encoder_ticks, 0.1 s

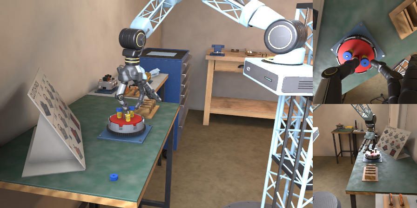R joints 45 61 61 111 111 -55 17, 679 -11 967, 0 -1 -100, -83 -56 0, 29, tips 0 -27 175, 30 124 158, 0 25 178, -30 124 158. Torso joints 630. Base. Camera 664 1191 1353, -7 -95 -30, -100 6 3
2557,2744,2741,3306,3311,1417,2247,29,0,-27,175,30,124,158,0,25,178,-30,124,158,630,0,0,2048

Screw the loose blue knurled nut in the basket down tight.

2571,2767,2767,3305,3288,1392,2007,29,0,-27,175,30,124,158,0,25,178,-30,125,157,630,0,0,2048
